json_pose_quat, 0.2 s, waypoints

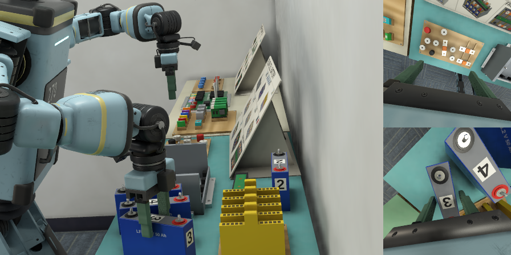R 343 -379 86, 0 1 -100, 48 88 0, 56. L 375 333 205, 0 1 -100, 0 -100 -1, 110. Base. Camera 440 -1474 572, -1 97 -26, 100 -1 -9
{"right": {"position": [0.343, -0.379, 0.086], "rotation": [0.001, -0.250, -0.968, -0.002], "gripper": 0.056}, "left": {"position": [0.375, 0.333, 0.205], "rotation": [0.003, -1.000, 0.001, 0.001], "gripper": 0.110}, "base": [0.000, 0.000, 0.000]}

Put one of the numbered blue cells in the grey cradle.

{"right": {"position": [0.343, -0.378, 0.085], "gripper": 0.029}, "left": {"rotation": [0.000, -1.000, 0.000, 0.000]}}
